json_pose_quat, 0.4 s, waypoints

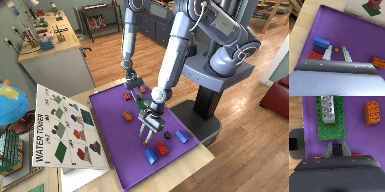R 491 -55 21, 0 47 -88, 100 0 -1, 31. L 603 232 62, 50 13 -86, 25 -97 0, 31. Base. Camera 726 533 625, -31 -66 -69, -87 48 -7
{"right": {"position": [0.491, -0.055, 0.021], "rotation": [0.174, -0.687, -0.685, -0.170], "gripper": 0.031}, "left": {"position": [0.603, 0.232, 0.062], "rotation": [0.035, -0.956, -0.122, -0.265], "gripper": 0.031}, "base": [0.000, 0.000, 0.000]}

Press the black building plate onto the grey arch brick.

{"right": {"position": [0.485, -0.025, 0.068], "rotation": [0.173, -0.687, -0.685, -0.170], "gripper": 0.019}, "left": {"position": [0.603, 0.233, 0.062]}}
